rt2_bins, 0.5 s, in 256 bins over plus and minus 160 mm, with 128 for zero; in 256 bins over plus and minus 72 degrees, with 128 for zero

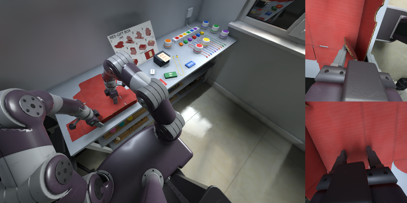R 508 -74 17, 1 21 -98, 100 -2 0, 61. L 391 83 50, 0 -7 -100, -100 2 0, 54. Base. Camera -8 -42 707, 39 -32 -86, -63 -78 0

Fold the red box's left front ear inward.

0 128 128 128 128 128 128 87 143 186 132 127 129 140 93 128 128 128
